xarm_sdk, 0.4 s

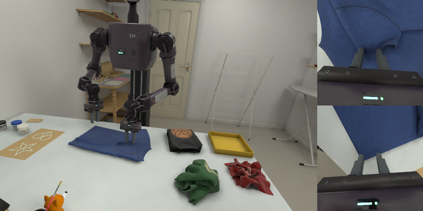R 253 -173 60, 10 8 -99, 94 -33 7, 30. L 342 121 26, 5 0 -100, 0 -100 0, 30. Base. Camera 1092 452 548, -91 -22 -34, -26 96 7
right.set_servo_cartesian([252.8, -172.6, 59.6, 175.8, -6.2, 71.4])
right.set_gripper_position(234)
left.set_servo_cartesian([342.1, 120.7, 25.8, -179.8, -3.1, -0.1])
left.set_gripper_position(234)
base.move(0.0, 0.0, 0.0)

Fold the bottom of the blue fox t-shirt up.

right.set_servo_cartesian([246.7, -175.2, 55.8, 177.6, -3.1, 80.2])
left.set_servo_cartesian([299.2, 121.2, 32.1, -179.7, -3.0, -1.1])
base.move(-0.1, 0.1, 0.0)
